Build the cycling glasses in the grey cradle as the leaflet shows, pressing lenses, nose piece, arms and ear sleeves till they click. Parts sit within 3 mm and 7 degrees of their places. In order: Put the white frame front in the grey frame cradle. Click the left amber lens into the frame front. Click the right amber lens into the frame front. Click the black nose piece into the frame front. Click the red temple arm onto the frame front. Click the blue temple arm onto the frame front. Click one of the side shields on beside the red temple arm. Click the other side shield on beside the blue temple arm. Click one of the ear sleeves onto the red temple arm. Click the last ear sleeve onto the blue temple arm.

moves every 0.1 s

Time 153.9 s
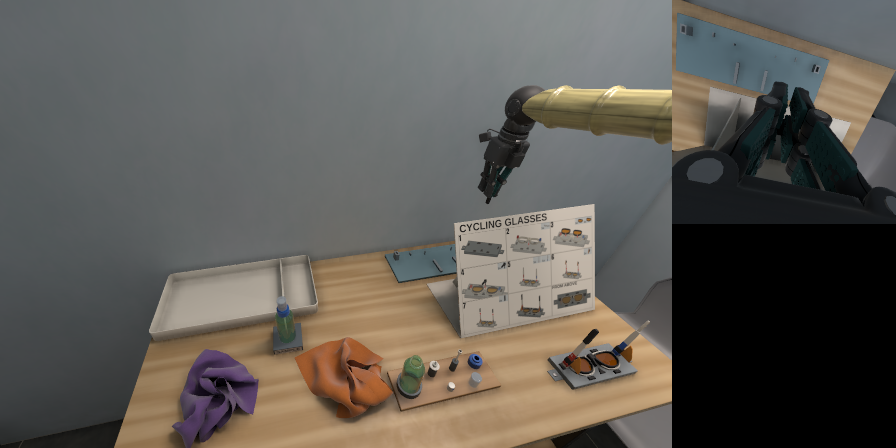C536 R610597429498599511598500520006e643526310

R524465467e522487465
R526470463e524491463
R527476460e526495460
R529482458e527500459
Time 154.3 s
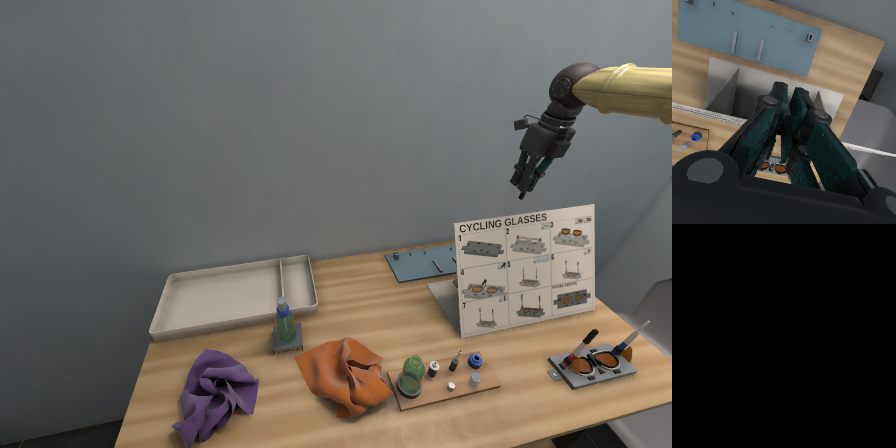C536 R622585413498599511598500520006e654522293

R530486457e527504458
R531491456499499500500e527508457
R531495455e526512457
R531498455e525517457
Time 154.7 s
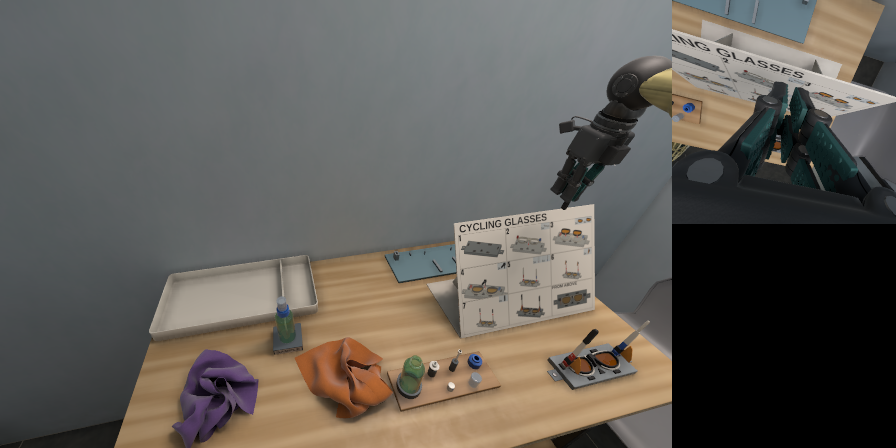C536 R636581393497599511598500521006e666525273

R531500455e524521457
R531504456499500499500e523524458
R530507456e522529458
R530512456e521535459
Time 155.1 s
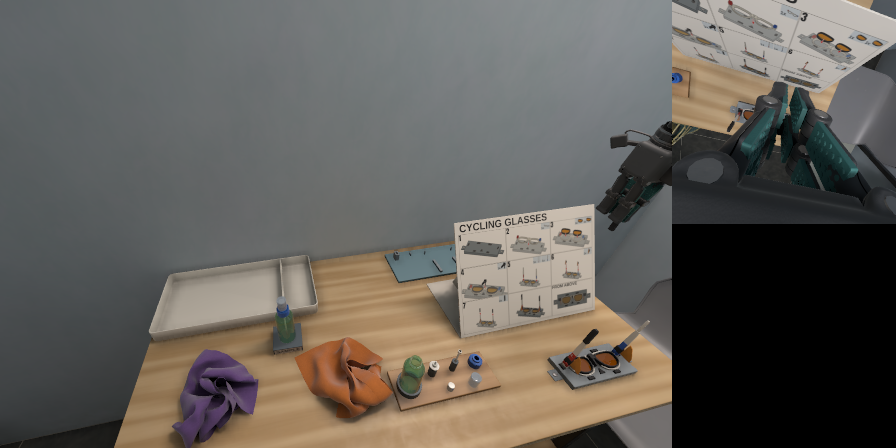C536 R649583374498599512598500521006e677537254

R530517457
R528523460
R526529463
R522537468
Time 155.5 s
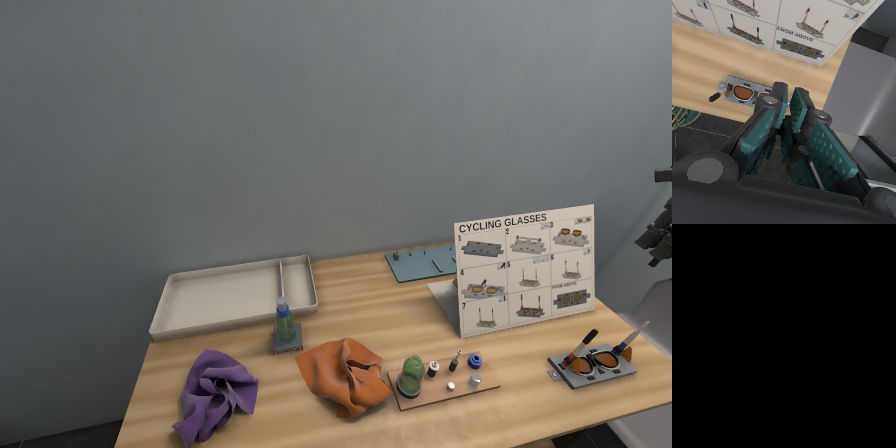C536 R661594358498599511598500521006e684556237

R518544474
R513549481
R508549487
R503539493
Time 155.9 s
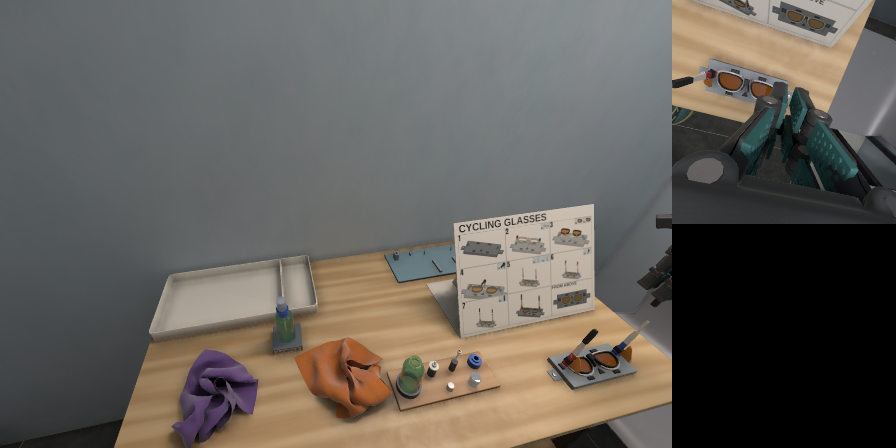C536 R666615350498599510598500521006e686574227

R500527497
R498512500
R497503500
hold
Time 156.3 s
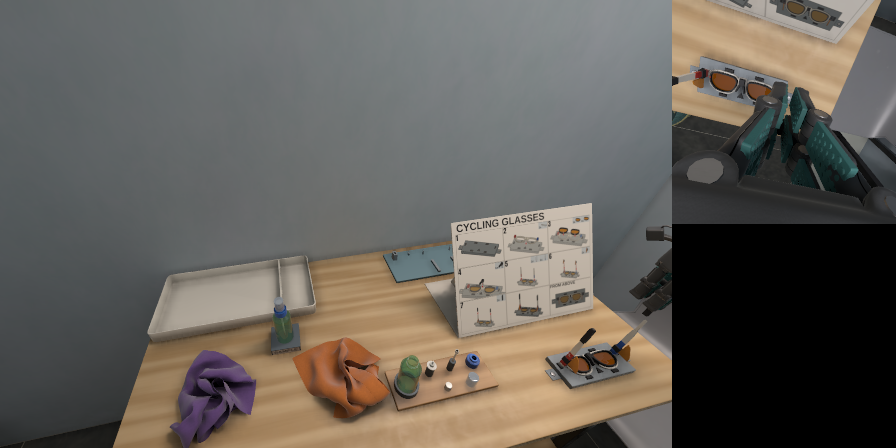C536 R665621350498599511598500521006e684577226

hold
hold
hold
hold
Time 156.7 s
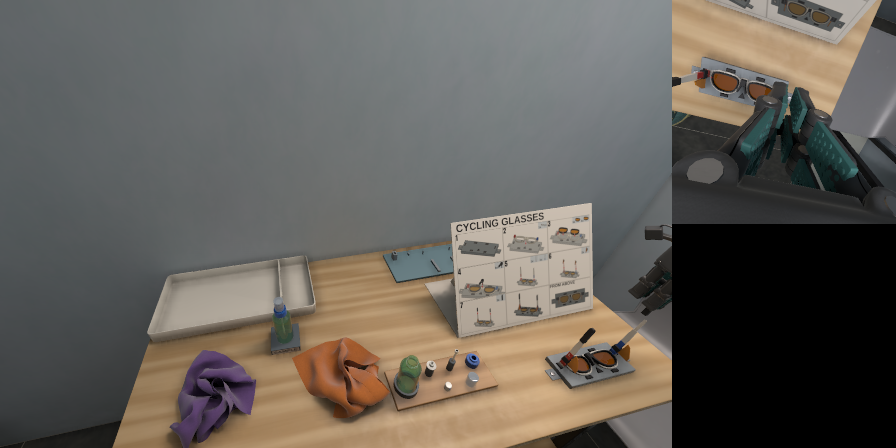C536 R664620350498599511598500521006e684576227

hold
hold
R500502500
hold
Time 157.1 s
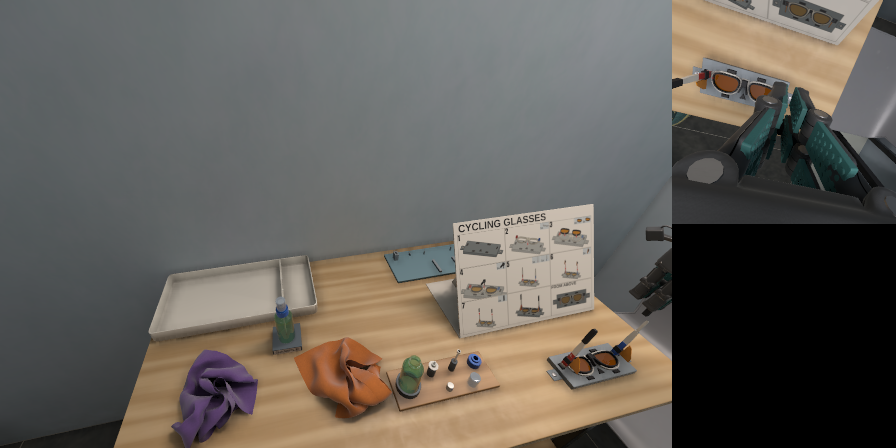C536 R666620350498599511598499521006e686577226

hold
hold
R503502498
R502502497
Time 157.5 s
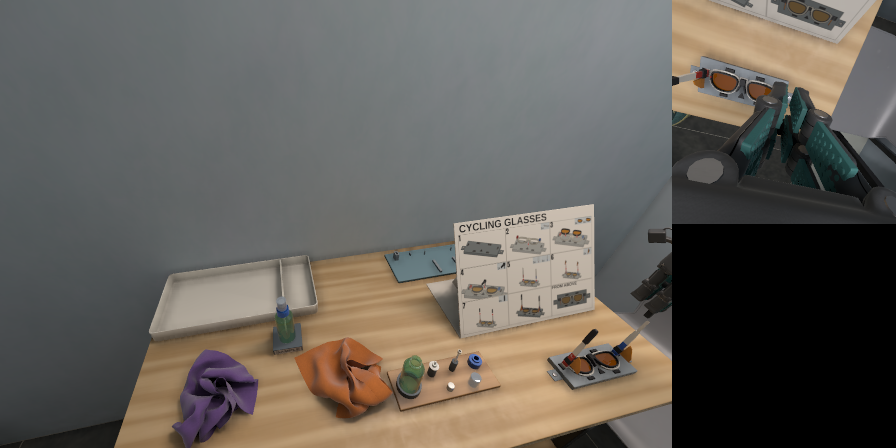C536 R667621349498599511598500521006e686578226

R500500497
hold
R498499500
hold
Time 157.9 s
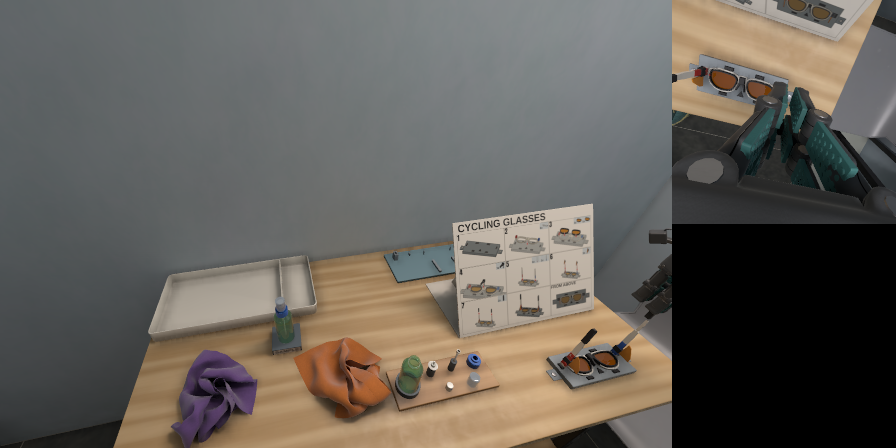C536 R666621349498599511598500521006e685579225

hold
hold
R497498500
hold
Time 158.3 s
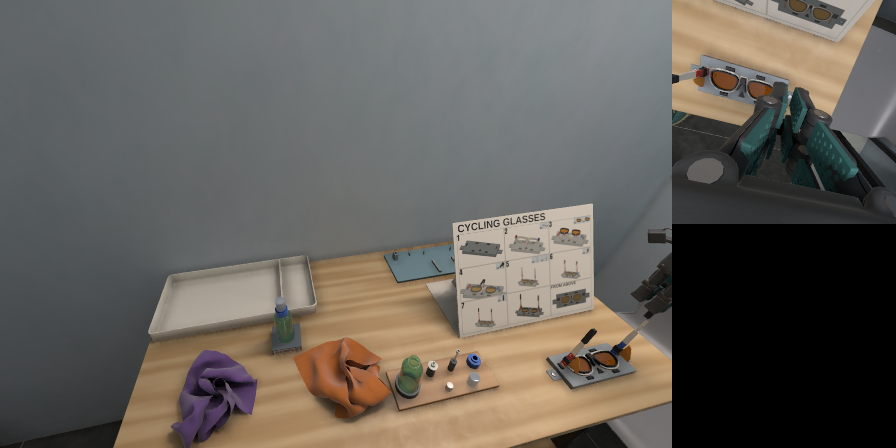C536 R666621349498599511598500521006e685578225

hold
hold
hold
R500500498
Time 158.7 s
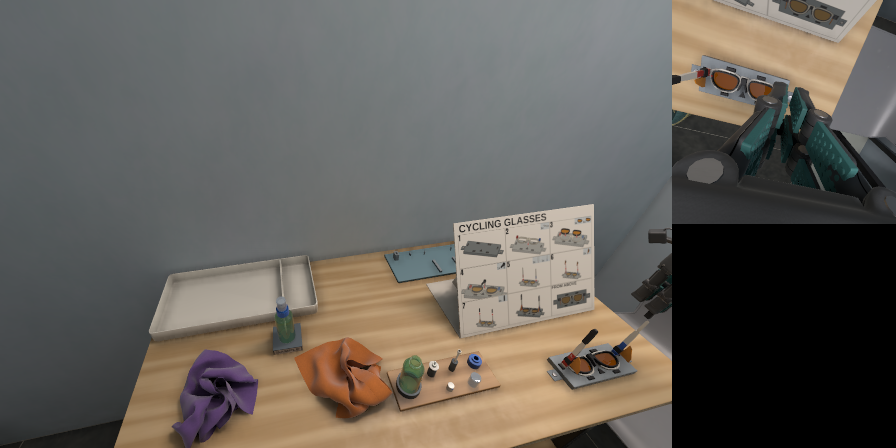C536 R667621349498599511598500521006e686579225

R501501496
R501501496
R501501497
R500502499
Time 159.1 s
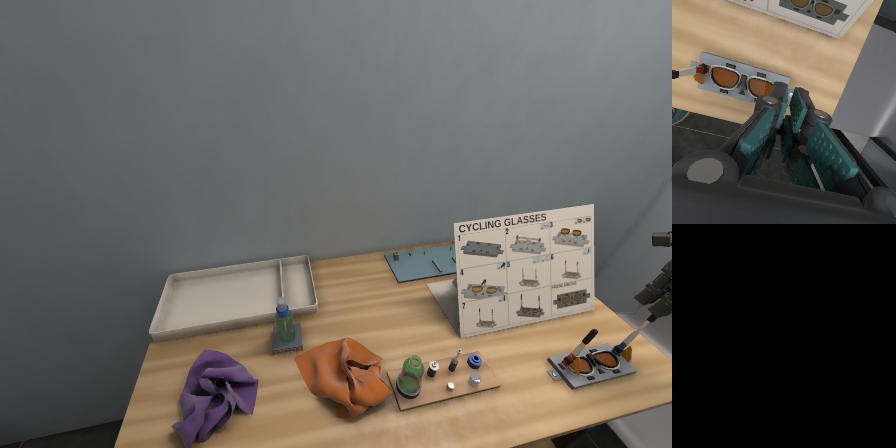C536 R667622347498599511598500521006e686581224

R498503500
R498505500
R498507500
R498511500
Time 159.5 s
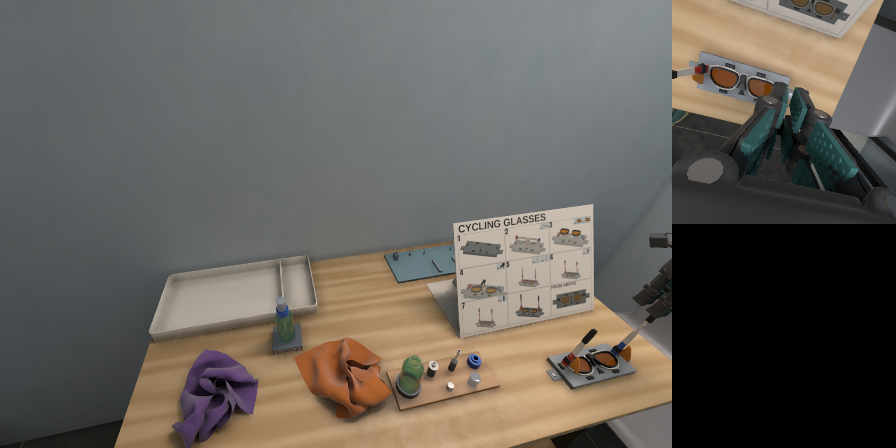C536 R667622348499599511598499521006e686581224

R499515500
R501521500
R501526500
R500530500
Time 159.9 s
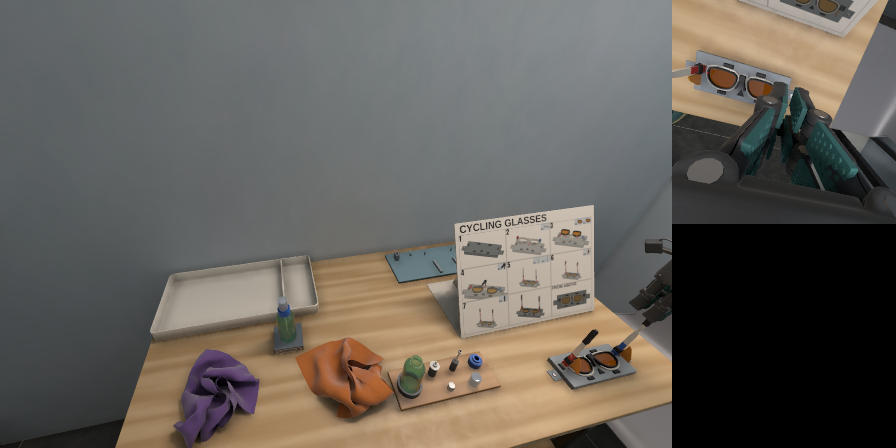C536 R668628347499599510598499521006e687581224

R501522500
R499505499
R496504499
R496508501
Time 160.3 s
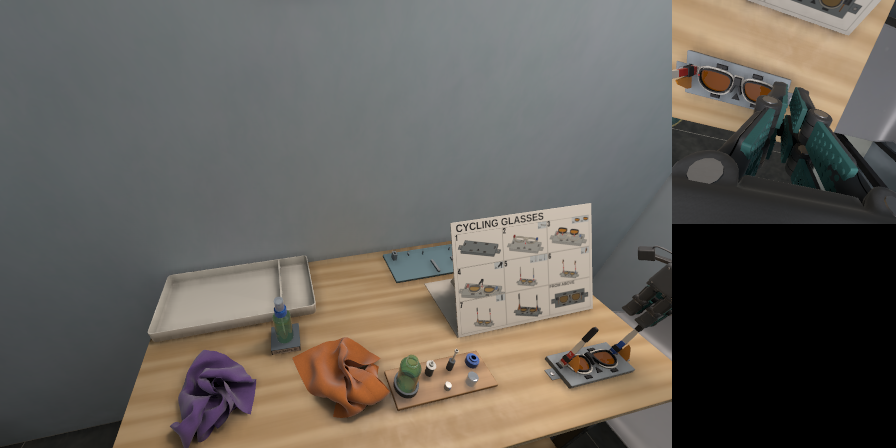C536 R665632348498599511598500521006e684583224

R496511501
R497511500
hold
R502506499
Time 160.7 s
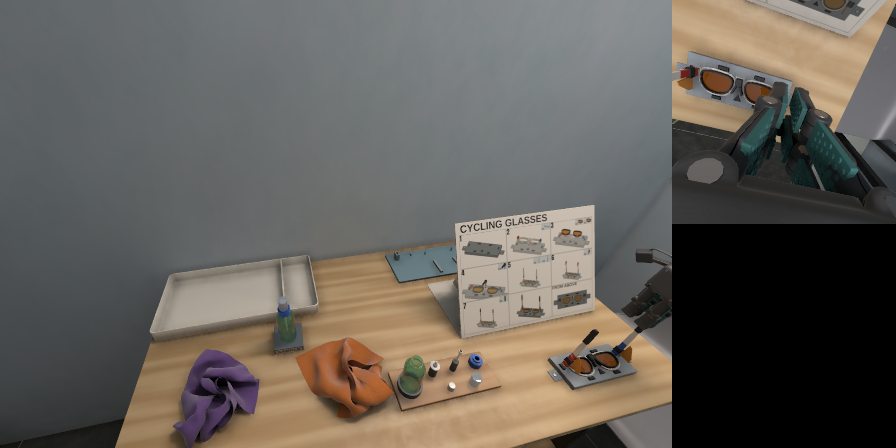C536 R668632348500599510598498521006e687582224

R503501499
R502498499
R500495500
hold
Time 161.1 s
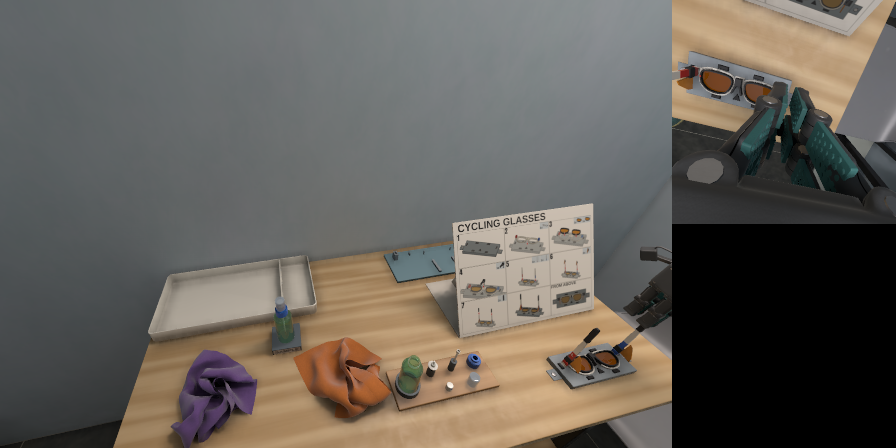C536 R666631347497599511598501521006e685583223

hold
hold
hold
hold
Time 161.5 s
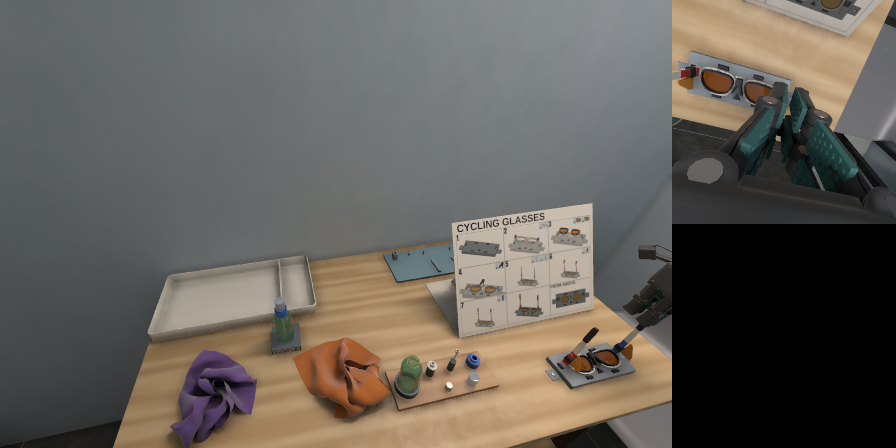C536 R666631348498599511598500521006e684583223

hold
hold
hold
hold
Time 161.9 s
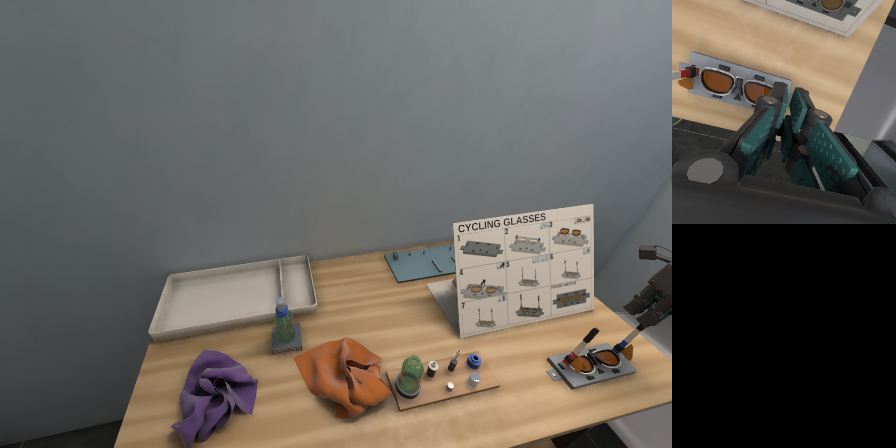C536 R667630348498599511598499521006e686583223

R502502500
hold
hold
hold
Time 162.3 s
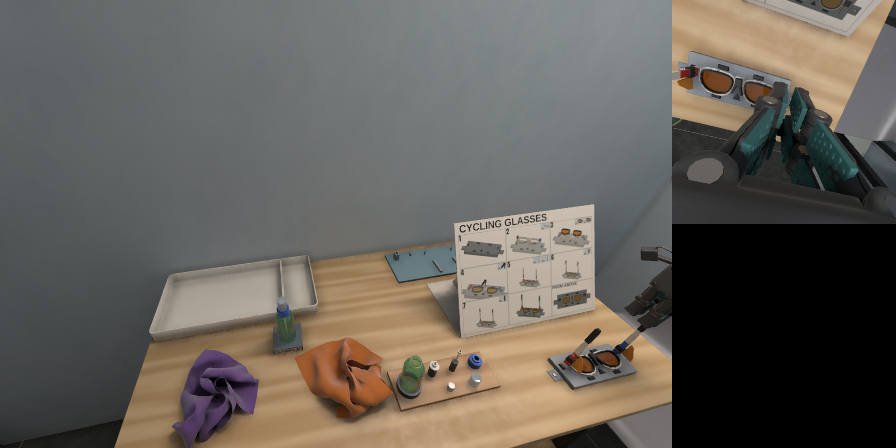C536 R668631348498599511598500521006e686583223

hold
hold
R499501500
R498502500
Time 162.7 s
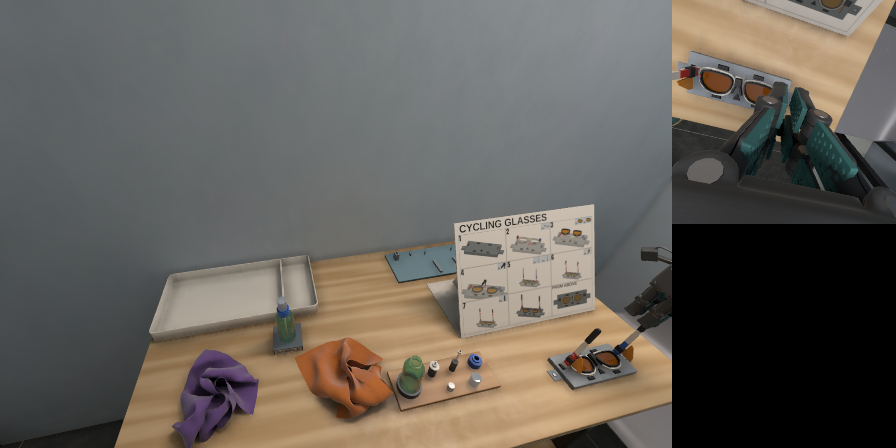C536 R668631348498599510598500521006e687583223

hold
hold
hold
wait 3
R499498500
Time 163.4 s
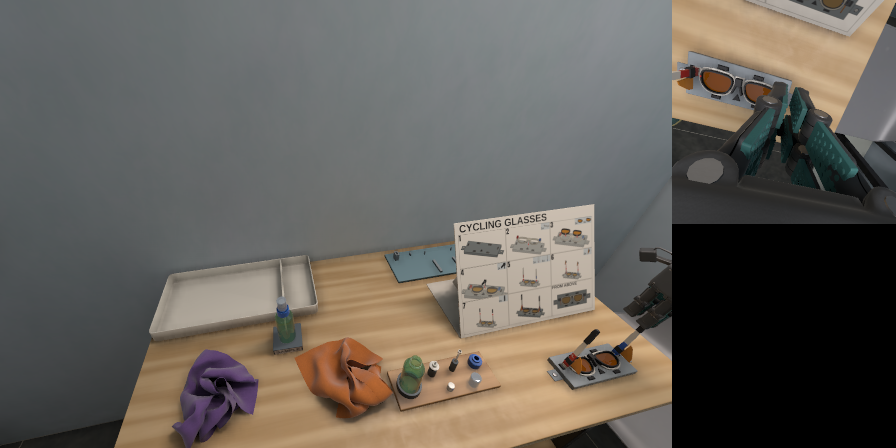C536 R668632347498599511598500521006e686583223

hold
hold
hold
R499499500500500500514
hold
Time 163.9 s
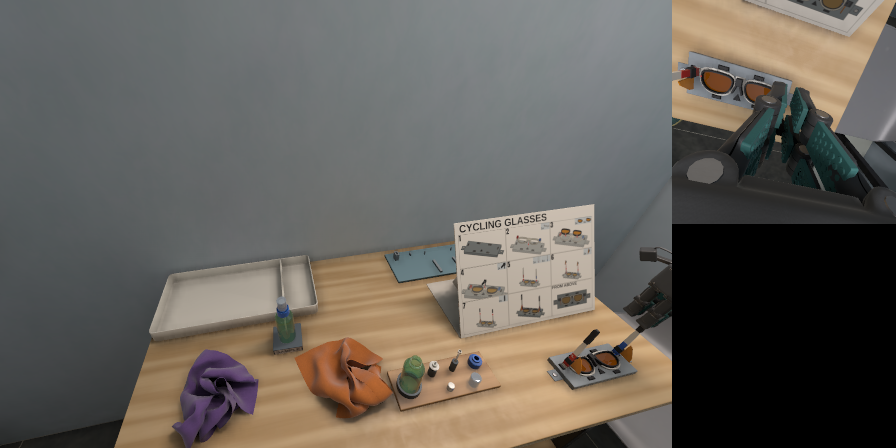C536 R667631348498599511598500521014e686583223

hold
hold
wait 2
R499489499
R499477499
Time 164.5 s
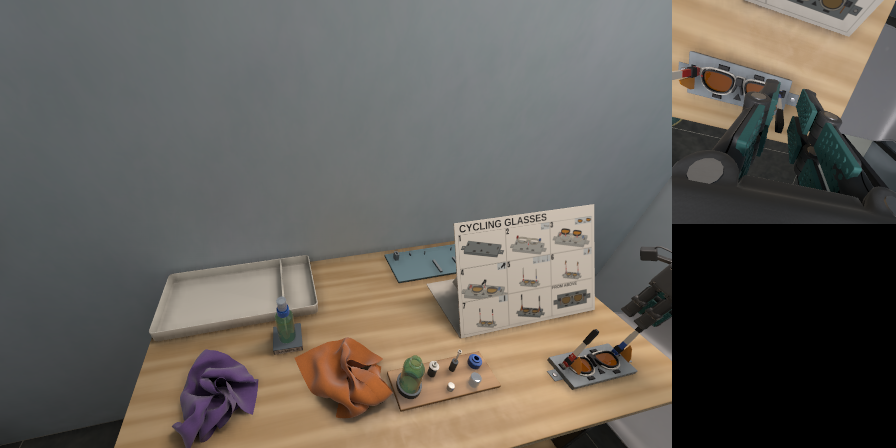C536 R667630347498599511598500521020e686583223

R498466499
R497459497
R493454492
R489455487
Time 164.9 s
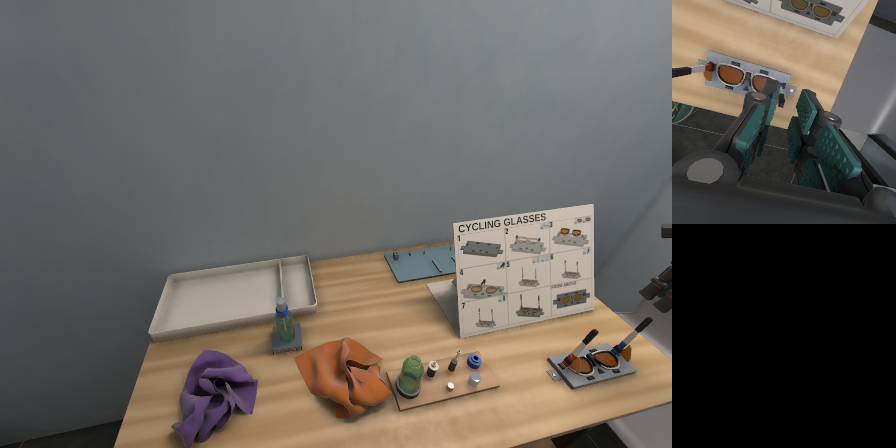C536 R666613346498599511598500521020e686581223

R487466485
R488479486
R493491491
hold
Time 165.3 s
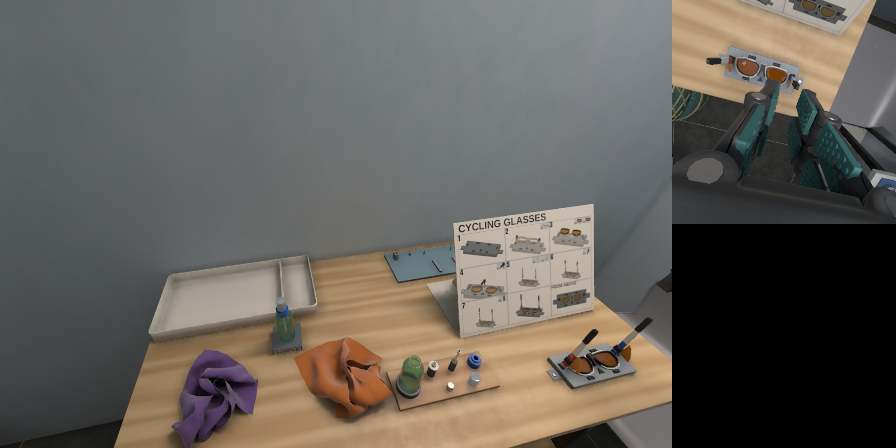C536 R662602340498599511598499521020e686583222

hold
hold
hold
hold
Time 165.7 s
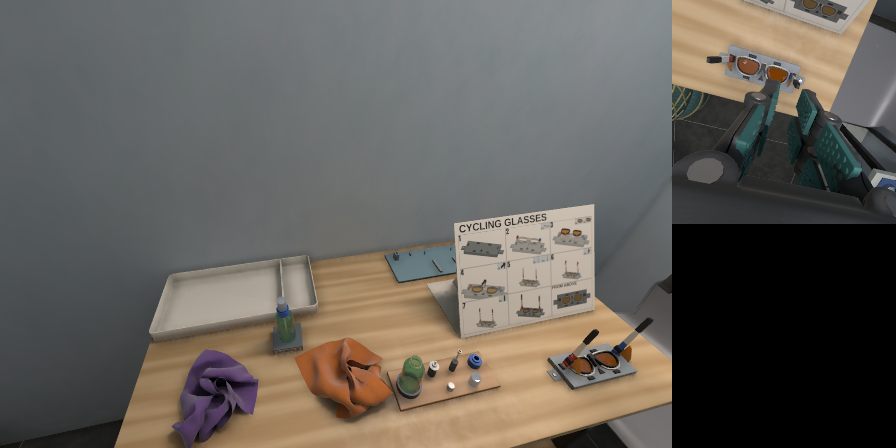C536 R663603340498599511598500521020e686583222

hold
hold
hold
hold
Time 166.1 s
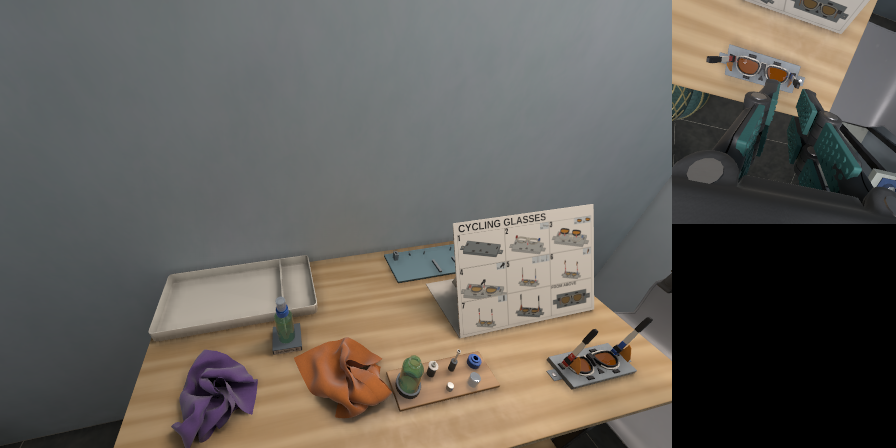C536 R662603340498599511598500521020e686583222

hold
hold
hold
hold
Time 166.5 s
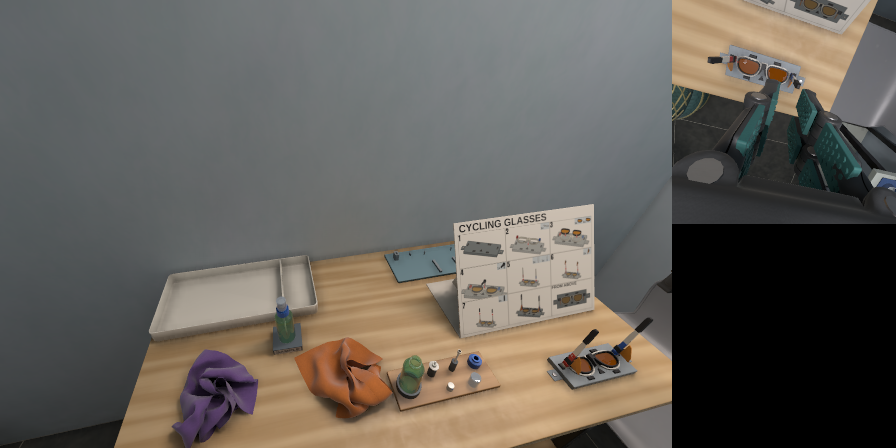C536 R662602340498599511598500521020e686583222

hold
hold
hold
hold
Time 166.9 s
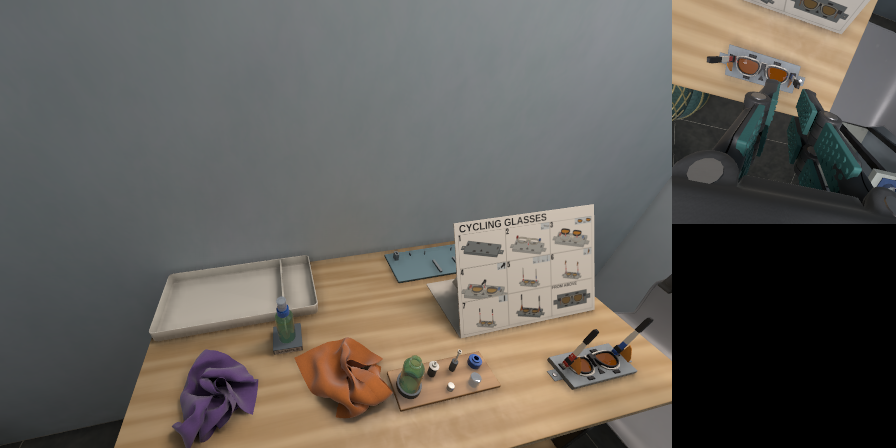C536 R663603340498599511598500521020e686583222

done
